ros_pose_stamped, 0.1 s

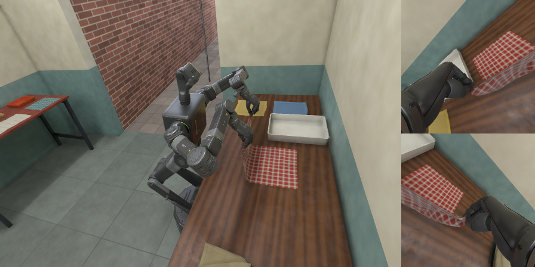R 375 -145 272, -10 -3 -99, 99 -1 -10, 0, tips 16 56 118, 22 59 127, 3 49 122, -12 50 122, -28 51 109. L 376 142 272, -10 3 -99, -99 0 10, 0, tips 14 -45 124, 22 -51 126, 4 -50 127, -13 -47 122, -27 -49 110. Base. Camera 523 -1017 986, -32 75 -58, 94 30 -13
right_pose: {position: {x: 0.3753, y: -0.1449, z: 0.2719}, orientation: {x: -0.708, y: -0.705, z: 0.048, w: 0.024}}
right_gripper: {position: 0.0000}
right_thumb: {thumb_x: 0.0158, thumb_y: 0.0559, thumb_z: 0.1180}
right_index: {index_x: 0.0215, index_y: 0.0591, index_z: 0.1268}
right_middle: {middle_x: 0.0034, middle_y: 0.0489, middle_z: 0.1217}
right_ring: {ring_x: -0.0124, ring_y: 0.0495, ring_z: 0.1219}
right_little: {little_x: -0.0276, little_y: 0.0508, little_z: 0.1093}
left_pose: {position: {x: 0.3761, y: 0.1419, z: 0.2718}, orientation: {x: 0.705, y: -0.708, z: -0.049, w: 0.025}}
left_gripper: {position: 0.0000}
left_thumb: {thumb_x: 0.0138, thumb_y: -0.0446, thumb_z: 0.1240}
left_index: {index_x: 0.0221, index_y: -0.0508, index_z: 0.1258}
left_middle: {middle_x: 0.0044, middle_y: -0.0500, middle_z: 0.1269}
left_ring: {ring_x: -0.0130, ring_y: -0.0471, ring_z: 0.1218}
left_little: {little_x: -0.0272, little_y: -0.0493, little_z: 0.1095}
base: {forward: 0.0000, left: 0.0000, turn_left: 0.000}

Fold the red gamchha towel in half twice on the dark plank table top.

right_pose: {position: {x: 0.3509, y: -0.1449, z: 0.2527}, orientation: {x: -0.707, y: -0.704, z: 0.055, w: 0.031}}
right_thumb: {thumb_x: 0.0194, thumb_y: 0.0709, thumb_z: 0.1081}
right_index: {index_x: 0.0196, index_y: 0.0358, index_z: 0.1165}
right_middle: {middle_x: 0.0042, middle_y: 0.0459, middle_z: 0.1206}
right_ring: {ring_x: -0.0124, ring_y: 0.0499, ring_z: 0.1219}
right_little: {little_x: -0.0275, little_y: 0.0516, little_z: 0.1093}
left_pose: {position: {x: 0.3516, y: 0.1418, z: 0.2526}, orientation: {x: 0.704, y: -0.707, z: -0.055, w: 0.031}}
left_thumb: {thumb_x: 0.0193, thumb_y: -0.0779, thumb_z: 0.1049}
left_index: {index_x: 0.0183, index_y: -0.0289, index_z: 0.1155}
left_middle: {middle_x: 0.0049, middle_y: -0.0389, middle_z: 0.1202}
left_ring: {ring_x: -0.0130, ring_y: -0.0470, ring_z: 0.1218}
left_little: {little_x: -0.0275, little_y: -0.0501, little_z: 0.1095}
base: {forward: -0.0002, left: 0.0000, turn_left: 0.000}
